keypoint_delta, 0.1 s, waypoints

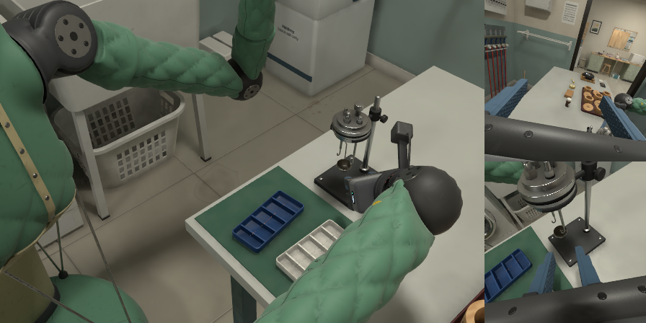R 185 611 601, -16 61 77, 97 -3 23, 31. L 194 305 918, 76 7 -64, -64 0 -77, 110. Camera 698, -2 68 73, 100 2 0

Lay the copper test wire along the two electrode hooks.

R489495496518512499520510492 L500500500501501500501500500
